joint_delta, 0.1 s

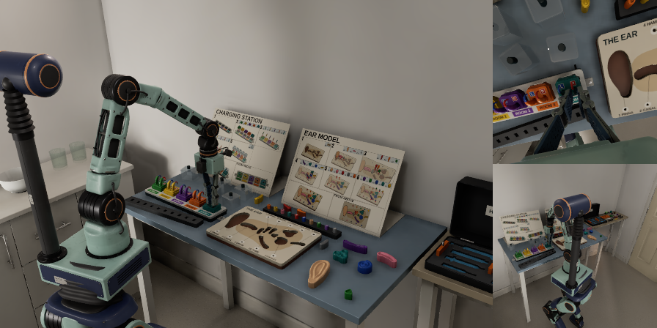R joints 7 17 -17 113 8 51 -12, 427 -151 70, 0 2 -100, -27 -96 -2, 13. Torso joints 289. Base. Camera -1003 -1048 935, 81 42 -40, 44 -90 -5

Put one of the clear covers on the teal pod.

R498488498487494524506500
